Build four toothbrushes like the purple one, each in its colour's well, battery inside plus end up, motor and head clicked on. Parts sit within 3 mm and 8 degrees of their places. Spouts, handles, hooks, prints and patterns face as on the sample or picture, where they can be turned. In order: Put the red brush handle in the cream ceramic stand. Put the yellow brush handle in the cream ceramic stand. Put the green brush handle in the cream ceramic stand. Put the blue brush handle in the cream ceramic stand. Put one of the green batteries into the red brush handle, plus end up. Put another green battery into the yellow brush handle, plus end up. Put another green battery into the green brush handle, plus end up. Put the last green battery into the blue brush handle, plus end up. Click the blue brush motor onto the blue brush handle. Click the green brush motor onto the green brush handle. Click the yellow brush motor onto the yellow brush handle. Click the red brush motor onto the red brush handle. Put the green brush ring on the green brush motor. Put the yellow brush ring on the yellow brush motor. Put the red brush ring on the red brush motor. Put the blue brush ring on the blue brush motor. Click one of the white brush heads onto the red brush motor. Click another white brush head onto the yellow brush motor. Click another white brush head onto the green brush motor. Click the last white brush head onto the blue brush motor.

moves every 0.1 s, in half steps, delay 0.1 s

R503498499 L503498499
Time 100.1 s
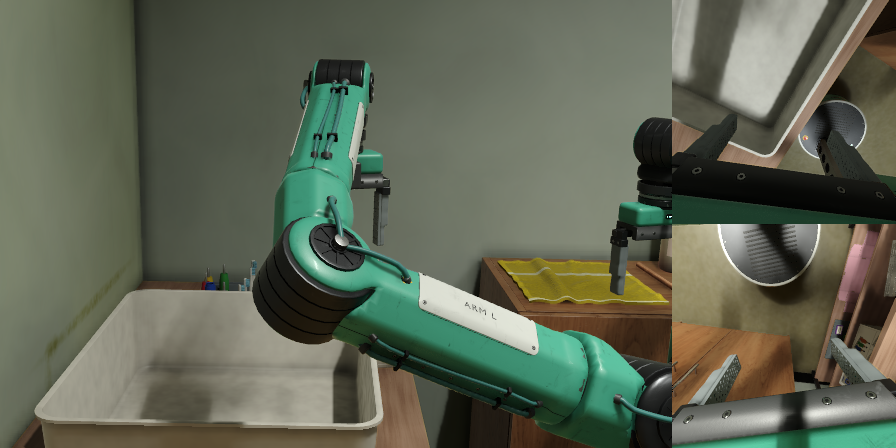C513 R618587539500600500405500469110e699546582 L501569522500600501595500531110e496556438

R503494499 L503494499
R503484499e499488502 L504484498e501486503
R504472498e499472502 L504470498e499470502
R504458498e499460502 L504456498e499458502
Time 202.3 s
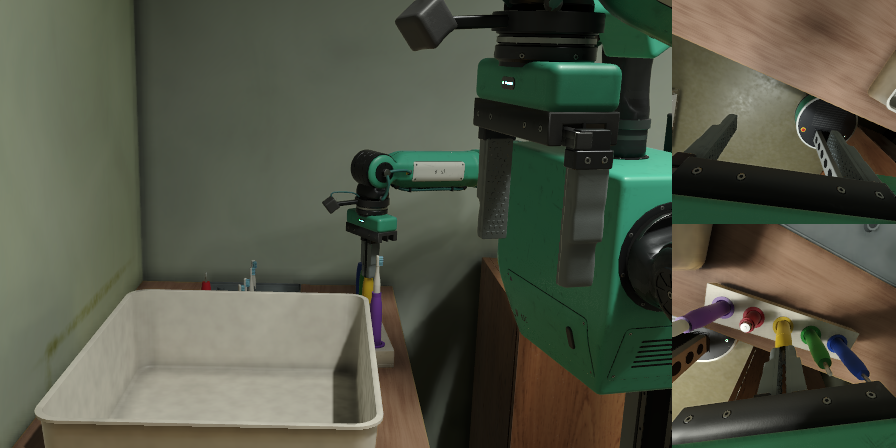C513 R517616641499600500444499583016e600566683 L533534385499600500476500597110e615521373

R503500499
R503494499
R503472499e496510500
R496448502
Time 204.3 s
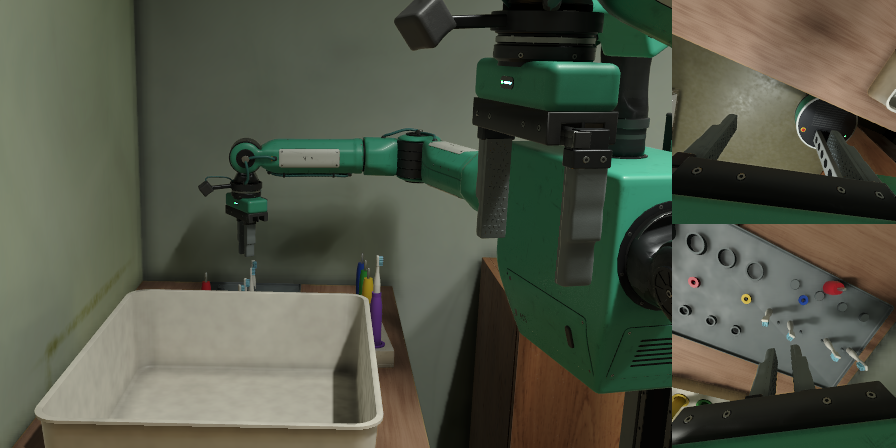C513 R448617679500600500444500583020e544560680 L533534385499600500476500597110e616521373

R405522552
R410522551
R439536535
R468542518
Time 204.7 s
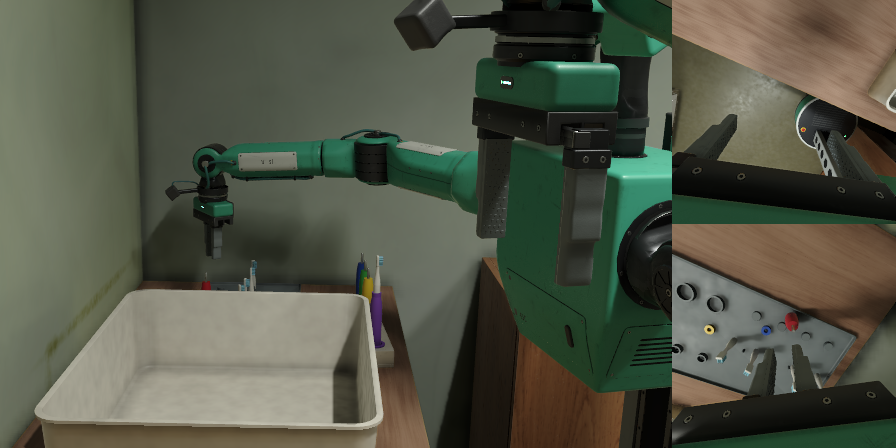C513 R429622690500600500444500583020e522560670 L533534385499600500476500597110e616521373

R491530511
hold
hold
hold
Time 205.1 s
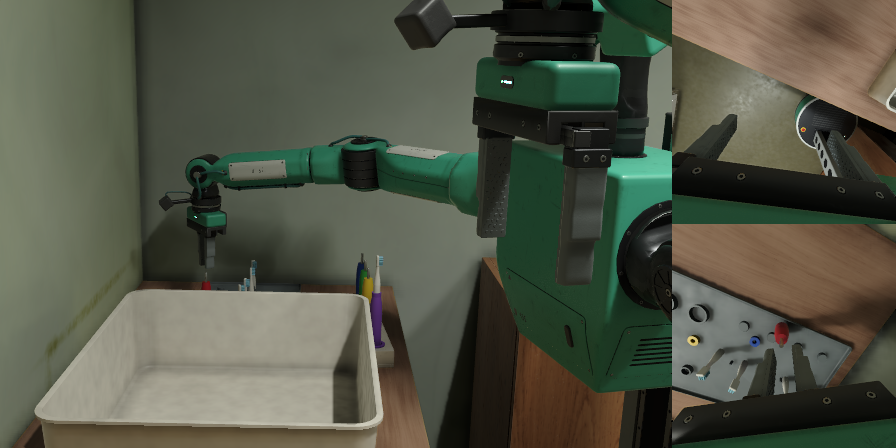C513 R427627692499600501444499583020e516562665 L533533385499600500476500597110e616521373

hold
hold
hold
R504496498
hold
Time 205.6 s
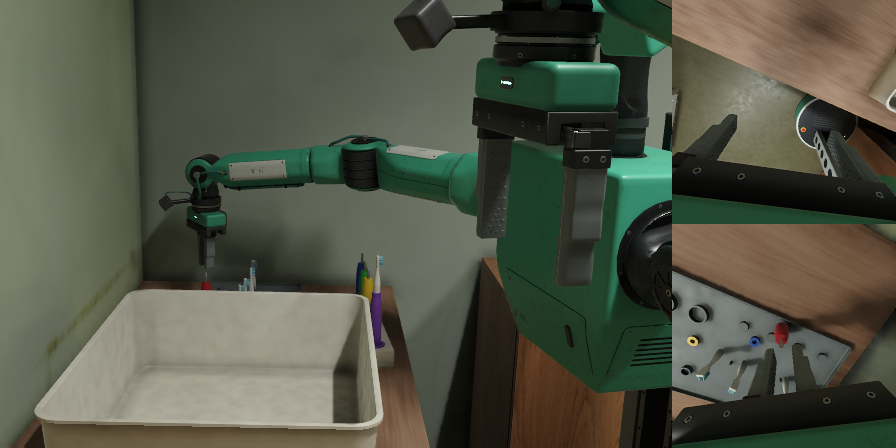C513 R427627692499600501444499583020e516562665 L533534385500600500476500597110e616521373

R501496498
hold
hold
R502518497498500499500
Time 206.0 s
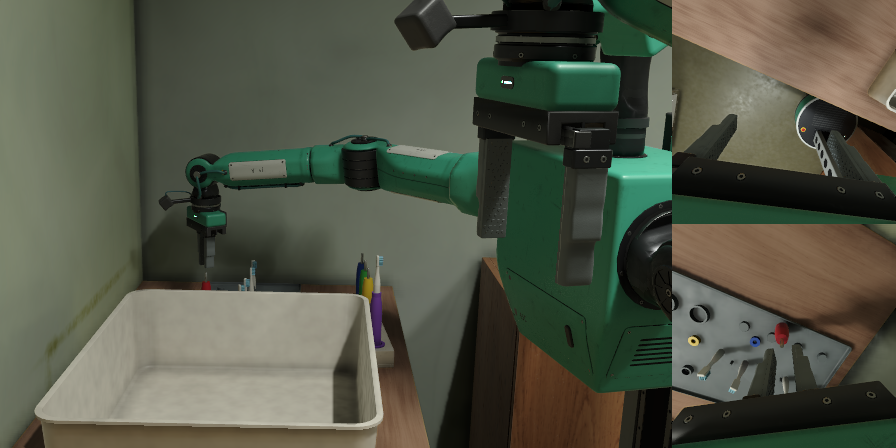C513 R426627691499600501444499583020e516562665 L533534385500600500476500597110e616521373

R503538495497500498500
R502542497
R501534498
R501518498
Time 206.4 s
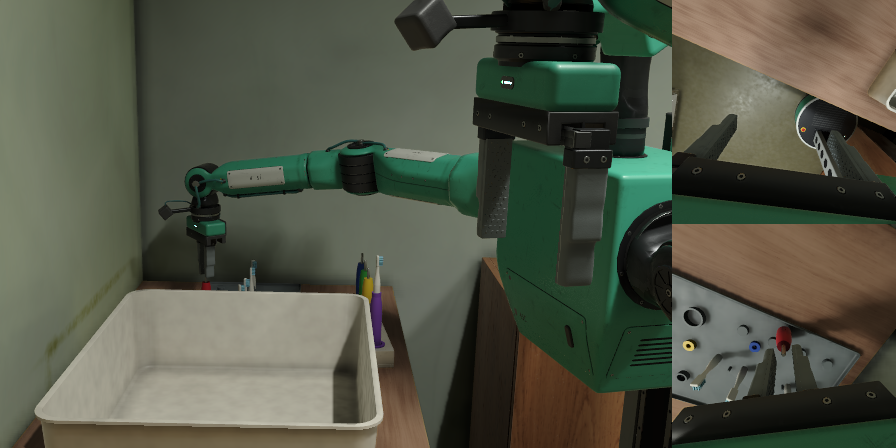C513 R426633691500600499444501583020e514564664 L533534385500600500476500597110e616521373

hold
hold
R503498499500500500480
R503498499
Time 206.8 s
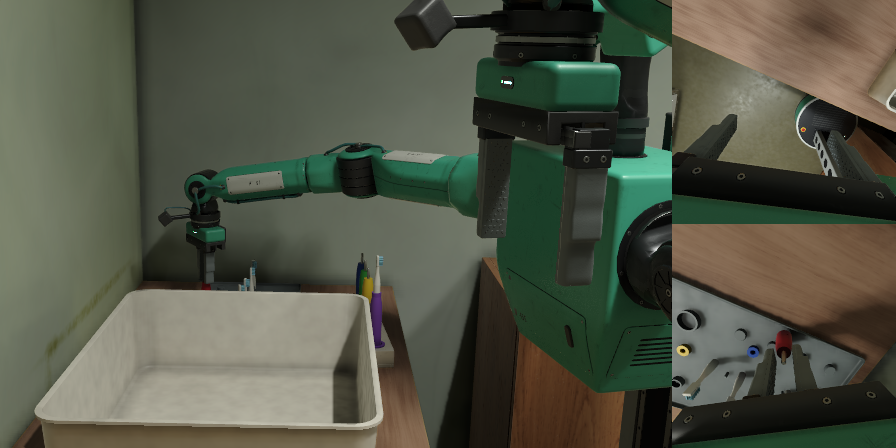C513 R426636691500600499444500583020e514565664 L533534385500600500476500597110e616521373

hold
hold
R503494499
R503482499
R503466499
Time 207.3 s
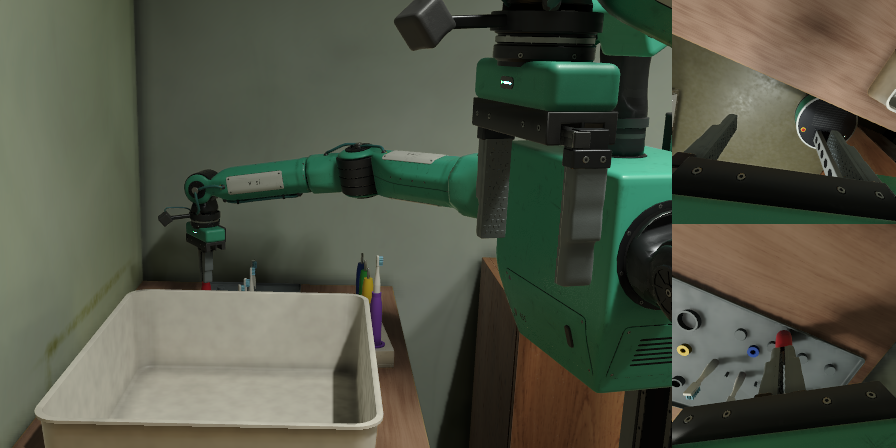C513 R426635691500600499444501583004e514565663 L533534385500600500476500597110e616521373

R503440499
R506422494
R529418480500496500500
R556428466500494500500
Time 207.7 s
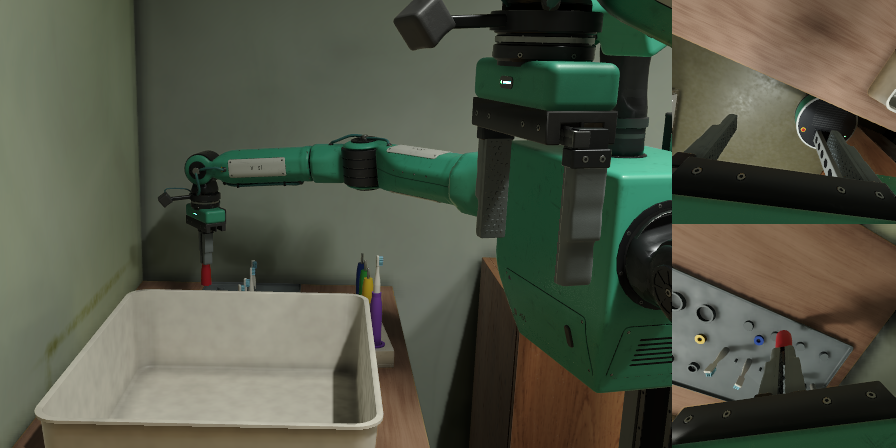C513 R427623690500600499444501583004e516562665 L533534385500600500476500597110e616521373

R581450451500490500500
R593474440500488500500
R599488434498488499500
R599490434498488499500 L501500498
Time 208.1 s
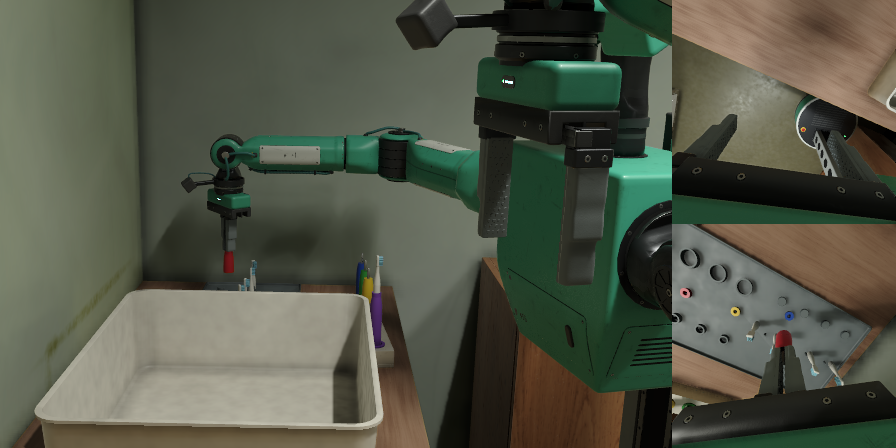C513 R443614679499600501438499578004e534559676 L533533385500600500476500597110e616521373

R599490434498488499500
R600490432498488499500
R602490433498486499500
R601490435499486497500e571514515 Le497498501
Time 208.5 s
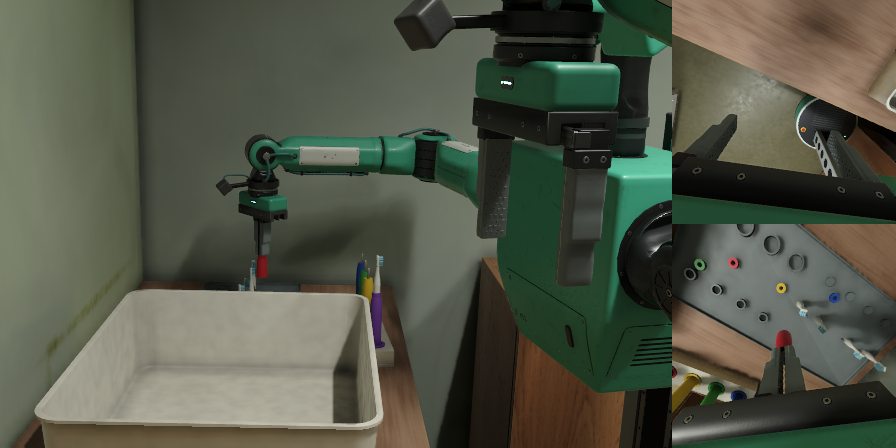C513 R463612665499600500431499572004e553560683 L533534385500600500476500597110e616521373

R601490435499488497500
R599490434498488499500
R599490434497488498500
R599490434497488498500
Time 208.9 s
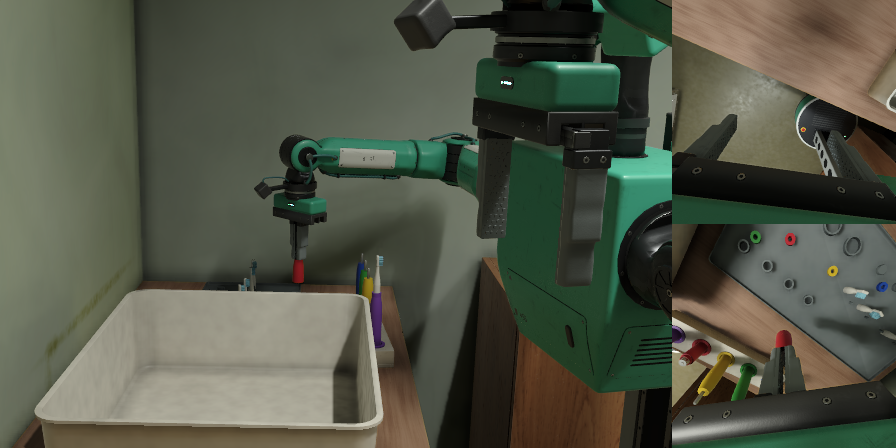C513 R481611653499600501426499567004e568563685 L533534385500600500476500597110e616521373

R601490435499488497500
R601490435499486497500e554514500
R599490434498486499500e549516497
R595490436498488499500e544512497
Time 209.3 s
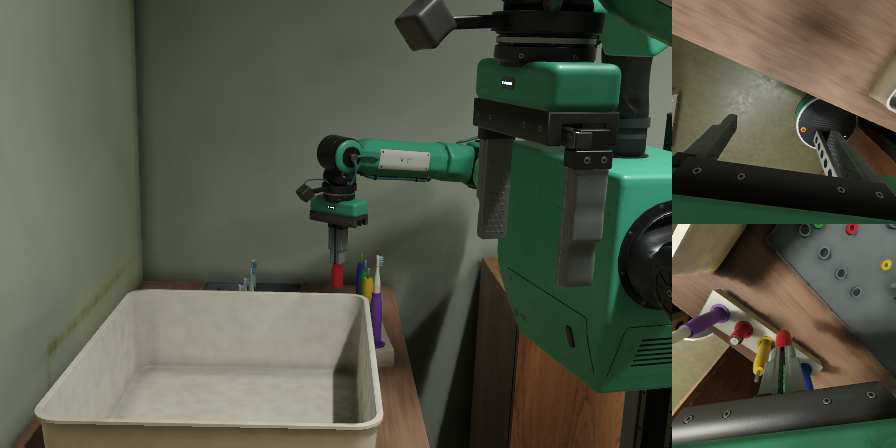C513 R501609639500600500420500560004e580565686 L533534385500600500476500597110e616521373

R582492447498490499500e540506496
R562494460498492499500e528504496
R534496479e511502497
hold
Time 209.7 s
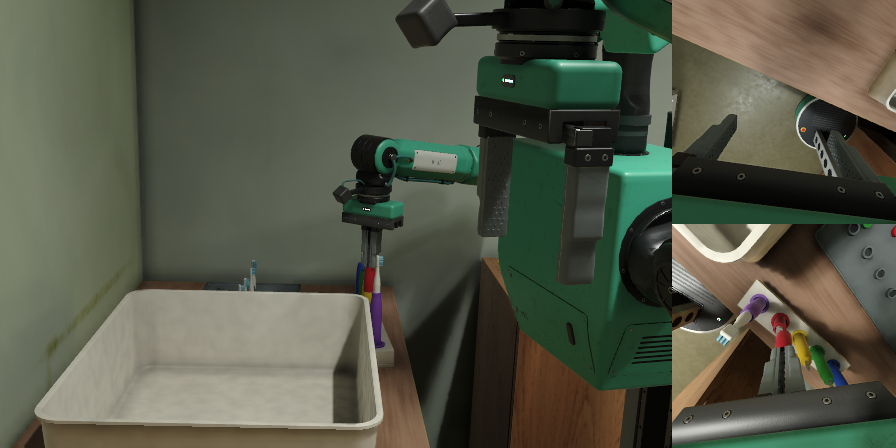C513 R517607628499600500415499553004e589567685 L533533385499600500476500597110e616520373

hold
R502498501
R503502499
R504514498
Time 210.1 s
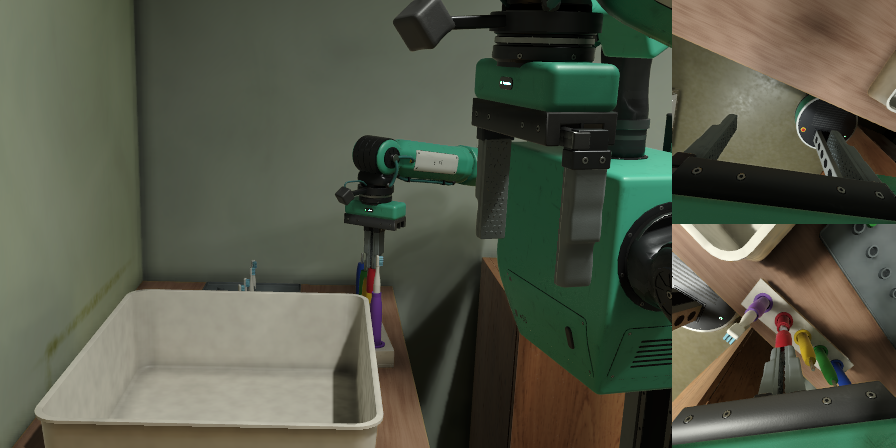C513 R518607627500600499415500553004e590567685 L533534385500600500477500597110e615521373

R501528498
R501530498
R502526501
R502526501500500500500
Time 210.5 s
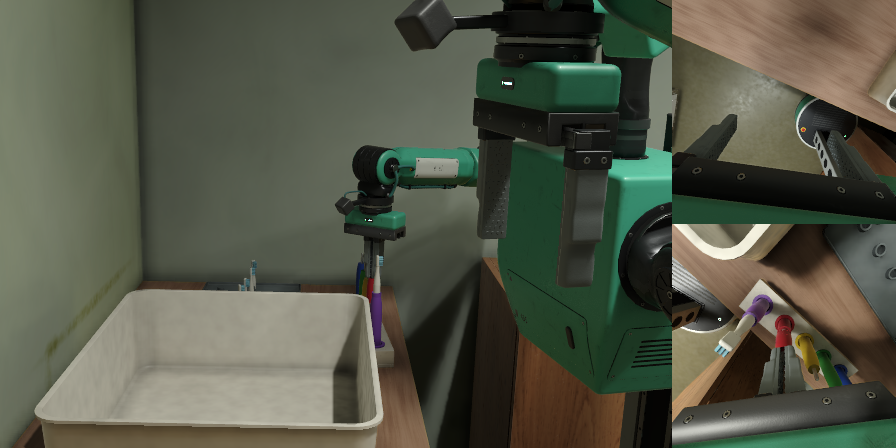C513 R518612626500600500415500553004e590566685 L533534385500600500476500597110e616521373

R502528501
R503528499
R502528501
R502536501e498502499
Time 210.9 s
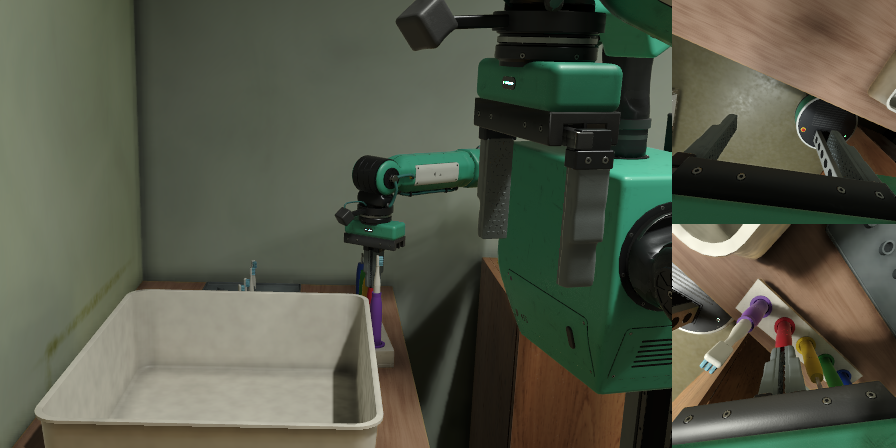C513 R518617626500600500415500553004e591565685 L533534385499600500477500597110e615521373

R502544501e502506501
R502544504e501504498
R502542504e504500500
R501528503
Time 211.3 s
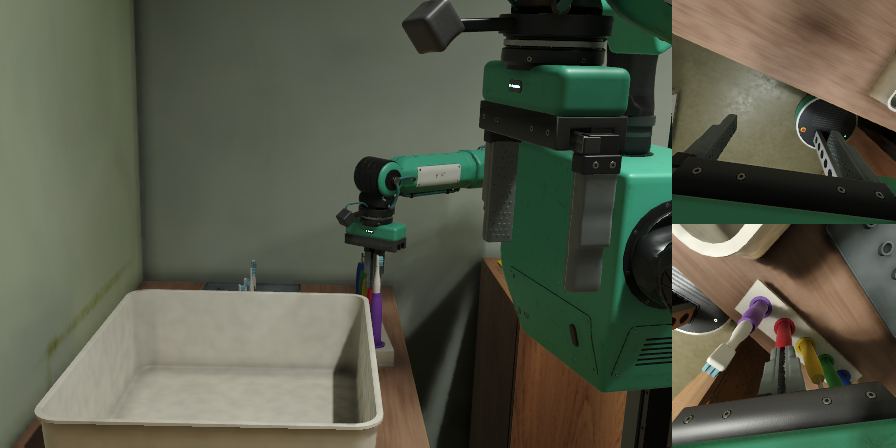C513 R519617626499600501415498553004e590566685 L534534384499600500476500597110e616520373

R501512503
R501496503
R503484502
R504482500
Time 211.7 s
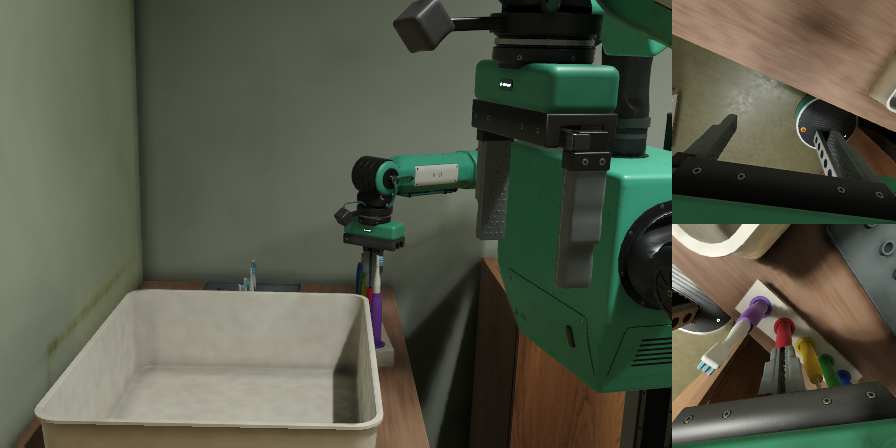C513 R518616627500600499415500553004e590566685 L533534385500600500477500597110e615521373

hold
hold
R502498501
hold
